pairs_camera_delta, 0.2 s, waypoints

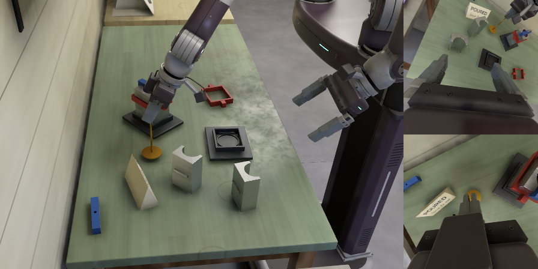R -137 -48 1120, -47 69 55, 8 -59 80, 4. L 236 -38 965, -74 51 44, -20 -79 58, 94. Base. Camera 767, 3 -80 -60

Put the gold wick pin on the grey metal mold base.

R: position x=+32 y=-17 z=-2 rotation rx=+0.2 ry=-4.8 rz=-3.6 grip=-4 | L: position x=+0 y=+0 z=+0 rotation rx=-0.1 ry=+0.0 rz=+0.0
